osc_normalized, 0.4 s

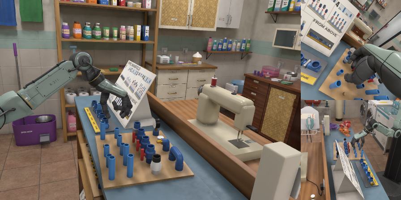R 562 -206 126, 4 -2 -100, 74 -67 4, 39, tips 20 27 148, 31 85 150, 9 85 149, -13 48 80. Camera -170 -747 500, 84 44 -32, 48 -88 6

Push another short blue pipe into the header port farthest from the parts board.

[-0.197, -0.286, -0.208, -0.004, -0.002, -0.028, 0.32, 0.000, 0.000, 0.000, 0.000, 0.000, 0.000, 0.000, 0.000, 0.000, 0.000, 0.000, 0.000]
